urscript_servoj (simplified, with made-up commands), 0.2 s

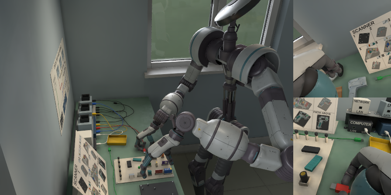R joints -11 36 -24 117 -4 -51 81, 430 -201 719, 16 38 -91, 88 -47 -4, 4, tips 24 39 133, 27 73 135, 9 55 92. L joints 42 57 -38 123 41 -81 48, 604 273 1052, 0 0 -100, -100 0 0, 119, tips 21 13 152, 30 -130 154, 6 -130 154. Torso joints 569. Base. Camera 1069 1058 1911, -40 -78 -49, -89 46 1
right: servoj([-0.1955, 0.6231, -0.4121, 2.0448, -0.0728, -0.8919, 1.4177])
right: rq_move(246)
right: set_thumb([0.024, 0.039, 0.133])
right: set_index([0.027, 0.073, 0.135])
right: set_middle([0.009, 0.055, 0.092])
left: servoj([0.7306, 0.9952, -0.6622, 2.1447, 0.7082, -1.4121, 0.8418])
left: rq_move(0)
left: set_thumb([0.021, 0.013, 0.152])
left: set_index([0.030, -0.130, 0.154])
left: set_middle([0.006, -0.130, 0.154])
set_torso([0.569])
set_base([0.000, 0.000, 0.0000])

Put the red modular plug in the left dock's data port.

right: servoj([-0.1956, 0.6261, -0.4100, 2.0537, -0.0677, -0.8996, 1.4163])
right: rq_move(255)
right: set_thumb([0.026, 0.054, 0.126])
right: set_index([0.029, 0.060, 0.128])
right: set_middle([0.009, 0.054, 0.088])
left: servoj([0.7312, 0.9956, -0.6615, 2.1458, 0.7083, -1.4127, 0.8422])
set_base([0.000, 0.000, -0.0002])
